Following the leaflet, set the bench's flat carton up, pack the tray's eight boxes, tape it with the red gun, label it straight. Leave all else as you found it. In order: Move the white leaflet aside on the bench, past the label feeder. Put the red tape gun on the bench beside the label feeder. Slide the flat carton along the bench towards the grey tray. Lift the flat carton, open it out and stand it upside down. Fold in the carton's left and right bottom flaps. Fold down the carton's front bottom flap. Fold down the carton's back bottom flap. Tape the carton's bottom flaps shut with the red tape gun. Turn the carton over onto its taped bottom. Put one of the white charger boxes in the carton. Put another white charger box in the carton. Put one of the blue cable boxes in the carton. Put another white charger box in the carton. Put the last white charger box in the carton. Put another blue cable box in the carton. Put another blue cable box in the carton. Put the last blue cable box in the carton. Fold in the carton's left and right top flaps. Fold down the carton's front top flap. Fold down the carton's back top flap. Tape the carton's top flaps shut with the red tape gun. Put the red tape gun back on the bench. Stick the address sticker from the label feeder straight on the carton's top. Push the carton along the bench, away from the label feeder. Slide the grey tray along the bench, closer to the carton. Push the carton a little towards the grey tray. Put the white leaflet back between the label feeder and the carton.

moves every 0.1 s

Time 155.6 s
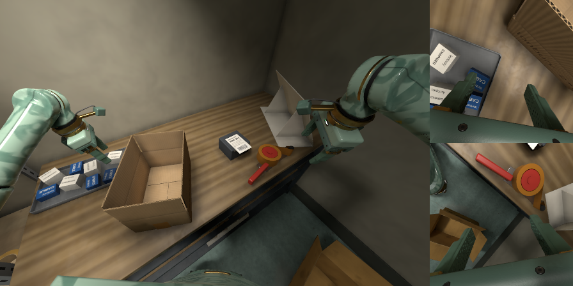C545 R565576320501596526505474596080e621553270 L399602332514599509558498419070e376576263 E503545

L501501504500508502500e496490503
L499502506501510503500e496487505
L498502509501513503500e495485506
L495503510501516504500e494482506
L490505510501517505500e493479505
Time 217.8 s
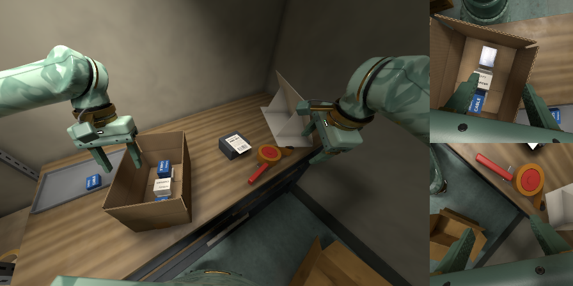C545 R565577320501596526505474596080e621554270 L436577303505597477402500480063e374533276 E503545

L438497524501493501500
L437505524502493502500
L438513524503493502500
L440522523502493502500
L443530522502493502500
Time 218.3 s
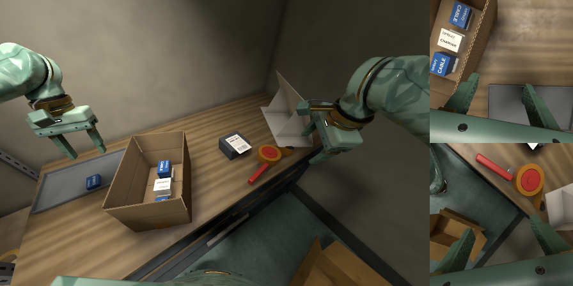C545 R565577320501596526505474596080e621554270 L405581316506598481405500468063e366537263 E503545

L445536521503493502500
L447540520503493501500
L449542519503493501500
L451544519503494502500e503510506
L452546519503494502500e505510509
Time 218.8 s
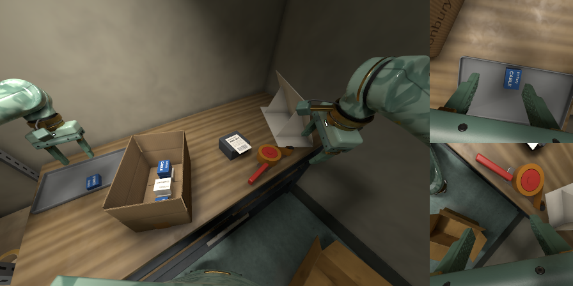C545 R565577320501596526505474596080e621554270 L378602326507599485410500456063e366544263 E503545

L458541516503495501500
L466533512502496501500
L478521507502497502500
hold
L497502500
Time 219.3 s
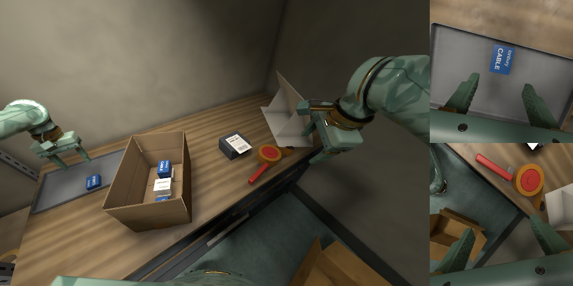C545 R565577320501596526505474596080e621553269 L364617331507599487413500451063e369548268 E503545

hold
hold
L502513497
L504527493500499500500
L505537491
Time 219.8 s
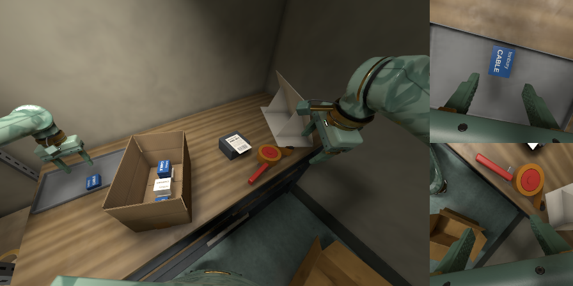C545 R565577320501596526505474596080e621554270 L364620331507599488413500451063e369550267 E503545

L505539491500499500500
L504536493
L503529495
L502521497
L501514498
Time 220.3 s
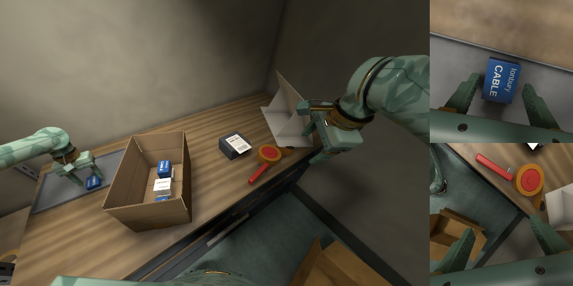C545 R565577320501596526505474596080e621554270 L366639327507599487414500450063e371556268 E503545

L500507499
L500502499
hold
hold
L500500500500500500460
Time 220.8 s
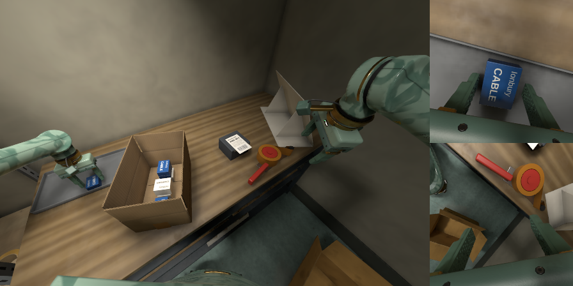C545 R565577320501596526505474596080e621554270 L366641327507599488414500450063e371557268 E503545

L500500500500500500460
L500499500500500500460
L500499500500500500490
L500497500500500500490
L501488500500500500490
L500476500
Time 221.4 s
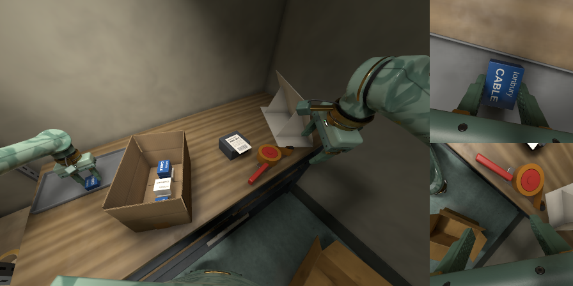C545 R565577320501596526505474596080e621554270 L366640327507599488414500450044e370556267 E503545

L498459502
L499446504
L508440502500501499500e493477492
L521441496500503499500e492477488
L534445489499505500500
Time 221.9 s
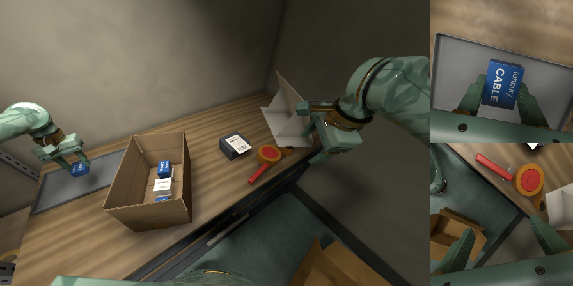C545 R565577320501596526505474596080e621554269 L370613328507599489413501451044e366546262 E503545

L542450484499506500500
L546453482499507500500
L549456481499507499500
L551459480499507499500
L553461480499507499500
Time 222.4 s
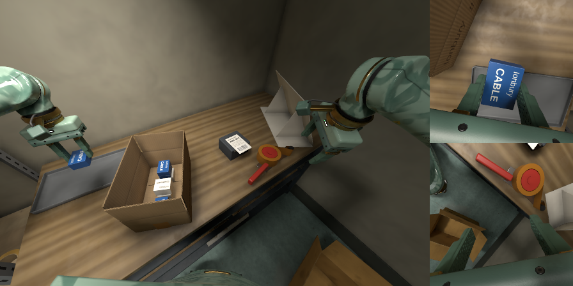C545 R565577320501596526505474596080e621554270 L394589319505599489408500462044e364540258 E503545

L556466479498507499500
L558473478498508500500
L561482476499508500500
L564490476499508499500e514488527
L564499476499508499500
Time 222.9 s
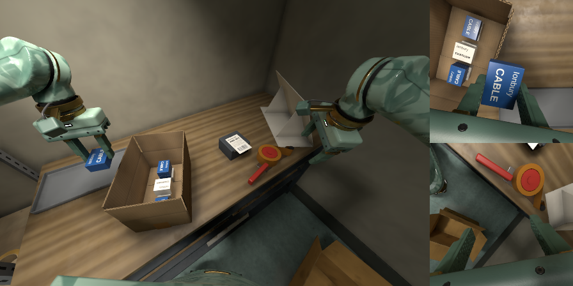C545 R565577320501596526505474596080e621554270 L421577309503599488404499473044e369535268 E503545

L563508476499508499500
L556525478499506499500
L545541483499505499500
L528555489
L514563494500502499500
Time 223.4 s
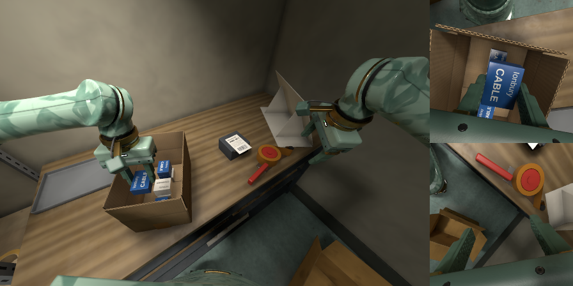C545 R565577320501596526505474596080e621554270 L449593298501599486401499485044e379541284 E503545

L505566497
L502564499
L500551499
L500535500
L500522499
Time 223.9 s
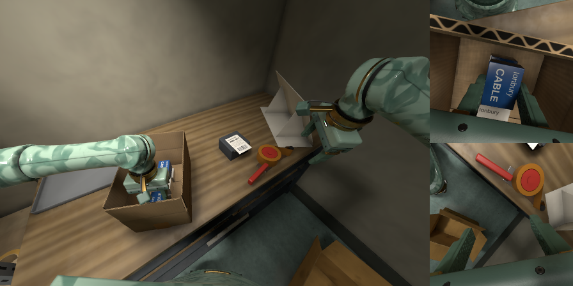C545 R565577320501596526505474596080e621554269 L451620297502599485401500486044e381558282 E503545

L500514499
L500507499
L500502500
hold
hold
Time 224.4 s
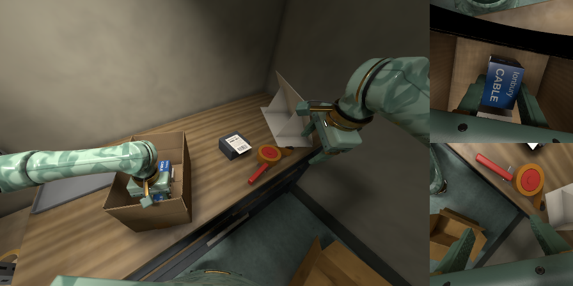C545 R565577320501596526505474596080e621554270 L451625297502599486401500486044e382560282 E503545

R500500500500500500530 L500500500500500500516
hold
hold
R500499499
R498499501500501500500 L500494499
